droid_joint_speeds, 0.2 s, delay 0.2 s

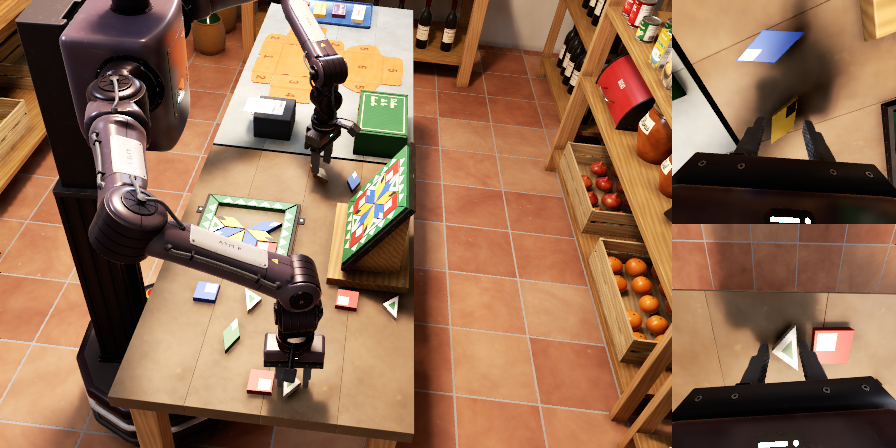R joints 89 77 -117 87 -62 1 10, 412 -492 21, 0 0 -100, -100 -2 0, 39. L joints 94 39 -119 102 -63 -2 -60, 452 186 44, 0 0 -100, -52 -85 0, 50. Torso joints 749. Base. Camera 421 -1185 1073, 5 74 -67, 100 0 7

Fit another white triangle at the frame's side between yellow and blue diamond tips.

[0.05, 0.04, 0.03, 0.04, -0.07, -0.01, 0.00, 0.76, 0.00, 0.00, 0.00, 0.00, 0.00, 0.00, 0.00, 0.55, 0.000, 0.000, 0.000, 0.00]
